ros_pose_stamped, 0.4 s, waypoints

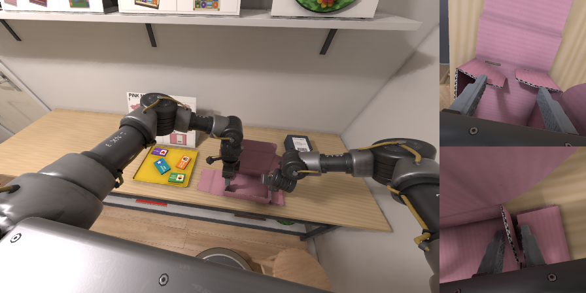R 520 -158 33, 45 1 -89, 3 -100 0, 24. L 488 44 76, 0 -1 -100, 100 2 0, 72. Base. Head 11 49. Camera 125 15 701, 65 13 -75, 19 -98 0
right_pose: {position: {x: 0.5197, y: -0.1577, z: 0.0331}, orientation: {x: -0.973, y: -0.015, z: -0.232, w: 0.004}}
right_gripper: {position: 0.0242}
left_pose: {position: {x: 0.4881, y: 0.0436, z: 0.0756}, orientation: {x: 0.701, y: 0.714, z: -0.003, w: 0.002}}
left_gripper: {position: 0.0722}
base: {forward: 0.0000, left: 0.0000, turn_left: 0.000}
head: {pan: 0.196, tilt: 0.850}

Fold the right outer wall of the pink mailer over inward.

right_pose: {position: {x: 0.5103, y: -0.1582, z: 0.0779}, orientation: {x: -0.972, y: -0.014, z: -0.234, w: 0.003}}
right_gripper: {position: 0.0243}
left_pose: {position: {x: 0.4855, y: 0.0471, z: 0.0636}, orientation: {x: 0.703, y: 0.711, z: 0.002, w: -0.001}}
left_gripper: {position: 0.0738}
base: {forward: -0.0001, left: 0.0000, turn_left: 0.000}
